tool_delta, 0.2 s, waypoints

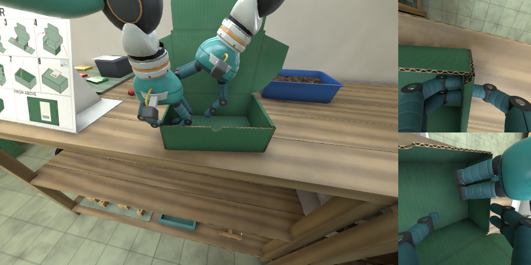R -18 166 310, -50 86 5, -86 -51 5, 84, tips 0 -51 145, 12 50 146, -12 50 146. L -73 212 270, 3 98 20, -100 2 4, 5, tips 0 13 127, 12 -10 130, -12 -10 131. Base. Head 4 40. Camera 242, 0 65 76, 100 0 0

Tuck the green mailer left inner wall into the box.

R498497509500500499501t500500500i500500500m500499500 L500500501500500500495t500487492i500513492m500515491 B500500500 E500499
